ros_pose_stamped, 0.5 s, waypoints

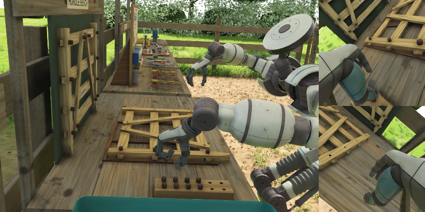R 528 -424 159, -1 0 -100, 98 17 -1, 52, tips 21 22 153, 30 94 155, 5 94 155. L 750 547 76, 3 -1 -100, -83 55 -3, 12, tips 24 -36 133, 26 -81 136, 9 -54 93. Base. Camera 834 1540 588, -3 -96 -29, -100 2 5
right_pose: {position: {x: 0.5279, y: -0.4243, z: 0.1588}, orientation: {x: -0.643, y: -0.766, z: 0.004, w: 0.002}}
right_gripper: {position: 0.0518}
right_thumb: {thumb_x: 0.0213, thumb_y: 0.0217, thumb_z: 0.1533}
right_index: {index_x: 0.0303, index_y: 0.0940, index_z: 0.1547}
right_middle: {middle_x: 0.0054, middle_y: 0.0939, middle_z: 0.1545}
left_pose: {position: {x: 0.7498, y: 0.5473, z: 0.0761}, orientation: {x: -0.474, y: 0.880, z: -0.012, w: 0.012}}
left_gripper: {position: 0.0117}
left_thumb: {thumb_x: 0.0241, thumb_y: -0.0356, thumb_z: 0.1329}
left_index: {index_x: 0.0261, index_y: -0.0810, index_z: 0.1357}
left_middle: {middle_x: 0.0089, middle_y: -0.0544, middle_z: 0.0928}
base: {forward: 0.0000, left: 0.0000, turn_left: 0.000}

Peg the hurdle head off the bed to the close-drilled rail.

right_pose: {position: {x: 0.5280, y: -0.4242, z: 0.1590}, orientation: {x: -0.643, y: -0.766, z: 0.005, w: 0.002}}
right_gripper: {position: 0.0517}
right_thumb: {thumb_x: 0.0212, thumb_y: 0.0219, thumb_z: 0.1533}
right_index: {index_x: 0.0302, index_y: 0.0941, index_z: 0.1547}
right_middle: {middle_x: 0.0055, middle_y: 0.0939, middle_z: 0.1545}
left_pose: {position: {x: 0.6550, y: 0.6341, z: 0.0658}, orientation: {x: -0.474, y: 0.880, z: -0.011, w: 0.008}}
left_gripper: {position: 0.0123}
left_index: {index_x: 0.0261, index_y: -0.0811, index_z: 0.1357}
left_middle: {middle_x: 0.0089, middle_y: -0.0544, middle_z: 0.0929}
